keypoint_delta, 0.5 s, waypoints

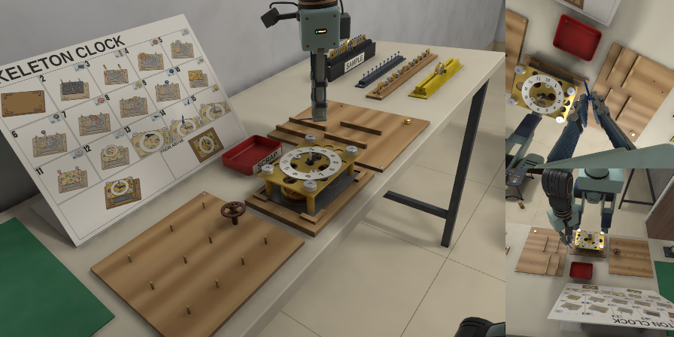R 94 299 661, 0 100 0, 5 0 100, 10. Base. Camera 396, -6 53 84, 99 11 0

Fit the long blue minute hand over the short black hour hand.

R470494396486499510515499490 B500500500
